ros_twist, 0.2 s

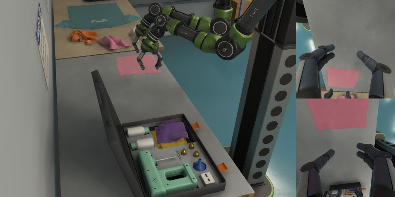R 449 -369 177, -2 0 -100, -100 1 2, 54, tips 0 -36 145, 12 35 147, -12 35 146. L 459 -166 177, -2 0 -100, 100 -1 -2, 55, tips 0 37 145, 12 -35 147, -12 -35 147. Base. Camera 757 1149 884, -18 -81 -56, -98 21 0

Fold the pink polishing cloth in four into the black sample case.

right_twist: {linear: {x: 0.000, y: 0.000, z: 0.000}, angular: {x: 0.00, y: 0.00, z: 0.00}}
right_gripper: {position: 0.054}
right_thumb: {thumb_x: 0.000, thumb_y: 0.000, thumb_z: 0.000}
right_index: {index_x: 0.000, index_y: 0.000, index_z: 0.000}
right_middle: {middle_x: 0.000, middle_y: 0.000, middle_z: 0.000}
left_twist: {linear: {x: 0.000, y: 0.000, z: 0.000}, angular: {x: 0.00, y: 0.00, z: 0.00}}
left_gripper: {position: 0.054}
left_thumb: {thumb_x: 0.000, thumb_y: 0.000, thumb_z: 0.000}
left_index: {index_x: 0.000, index_y: 0.000, index_z: 0.000}
left_middle: {middle_x: 0.000, middle_y: 0.000, middle_z: 0.000}
cmd_vel: {linear: {x: 0.000, y: -0.253}, angular: {z: 0.00}}
